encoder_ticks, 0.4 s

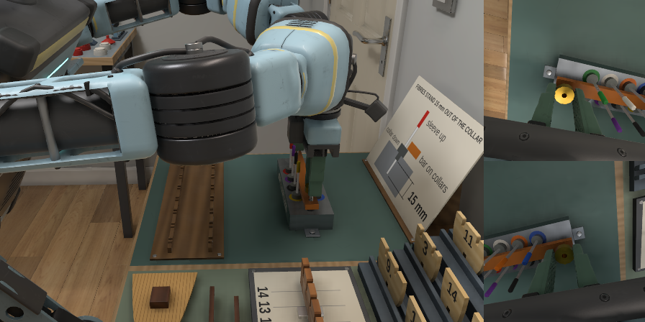R joints 127 10 -99 74 100 -85 64, 563 -22 919, -1 0 -100, -2 -100 0, 24. L joints 133 29 -109 87 104 -79 55, 564 155 916, -1 0 -100, 0 -100 0, 24. Torso joints 378. Base. Camera 418 -710 1303, 4 90 -44, 100 -4 0
3493,2163,923,2893,3182,1078,2777,24,3566,2377,813,3040,3228,1144,2671,24,378,0,0,2048

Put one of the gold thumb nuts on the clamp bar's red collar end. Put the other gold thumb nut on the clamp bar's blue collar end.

3490,2163,926,2893,3179,1076,2777,0,3562,2378,815,3042,3225,1145,2673,0,378,0,0,2048
